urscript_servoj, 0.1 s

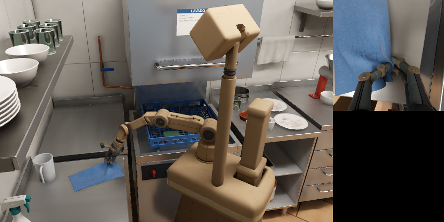R joints -20 76 47 13 39 23, 531 222 19, 32 35 -88, 84 -53 10, 0, tips 0 -1 118, 10 10 124, -10 8 125. Torso joints 511. Camera -407 1038 974, 50 -73 -47, -82 -57 0
servoj([-0.3406, 1.3199, 0.8259, 0.2344, 0.6832, 0.4039])
rq_move(255)
set_thumb([0.000, -0.001, 0.118])
set_index([0.010, 0.010, 0.124])
set_middle([-0.010, 0.008, 0.125])
set_torso([0.511])

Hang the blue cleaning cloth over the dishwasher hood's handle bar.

servoj([-0.3390, 1.3455, 0.8011, 0.2388, 0.6840, 0.3993])
set_thumb([0.000, 0.004, 0.115])
set_index([0.010, 0.007, 0.123])
set_middle([-0.010, -0.001, 0.120])
set_torso([0.533])
